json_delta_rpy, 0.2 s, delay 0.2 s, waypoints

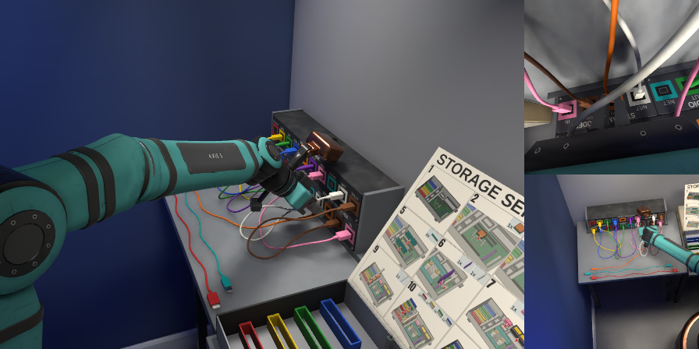R 794 -300 60, 43 -56 -71, 80 61 0, 10. Camera -97 -401 641, 85 23 -48, 27 -96 2

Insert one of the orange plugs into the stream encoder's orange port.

{"arm": {"position": {"x": 6.3, "y": -9.1, "z": -0.1}, "rotation": {"roll": -0.1, "pitch": -0.1, "yaw": -0.1}, "grip": 0.00}}
